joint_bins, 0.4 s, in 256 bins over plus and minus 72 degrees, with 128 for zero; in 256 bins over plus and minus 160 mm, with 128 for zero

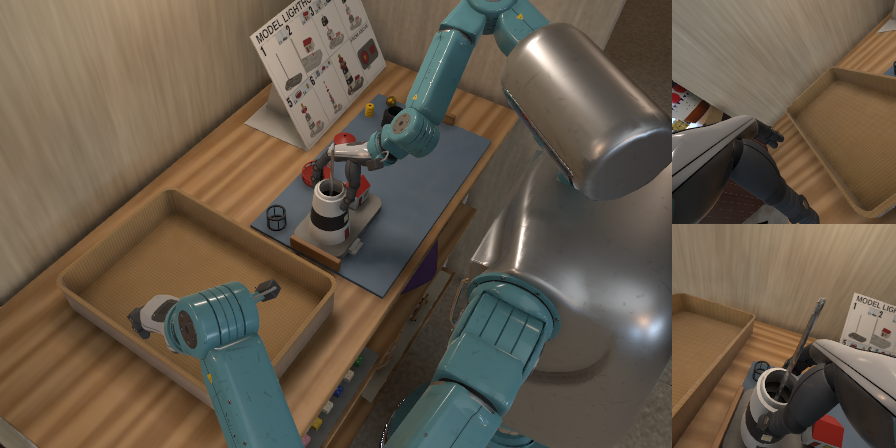R joints 123 22 -122 126 46 -63 143, 481 -25 138, 10 39 -92, 97 -24 0, 61, tips 16 7 124, 21 83 125, 4 84 125. L joints 11 82 24 121 78 -83 28, 443 422 247, 0 0 -100, -100 0 0, 96, tips 15 12 123, 21 -106 124, 4 -106 125. Torso joints 252. Base. Camera 85 647 975, 32 -56 -77, -84 -53 4

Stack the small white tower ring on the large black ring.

128 128 128 128 128 128 128 186 127 110 129 128 142 129 128 137 128 128 128 128 128 128 128 128 255 128 128 128 128 128 128 128 128 128 128 128 128 128
